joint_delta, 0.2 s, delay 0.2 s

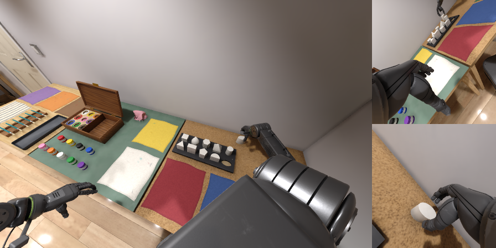R joints -21 40 33 82 35 -50 16, 333 -639 847, 0 0 -100, 74 -67 0, 52, tips 13 7 104, 20 71 105, 5 72 105, -8 34 55, -18 33 50. L joints 16 57 -26 114 80 -67 -39, 422 221 962, 0 0 -100, -34 94 0, 81, tips 13 10 103, 18 -89 104, 3 -90 105, -11 -90 102, -24 -88 86. Torso joints 825. Base. Camera 119 -45 1495, 58 -38 -72, -55 -84 0

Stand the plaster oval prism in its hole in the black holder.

R507495491482498519492501t500500500i500500500m500500500r500500499l500500500 Lt500500500i500500500m500500500l500500500 B500500500
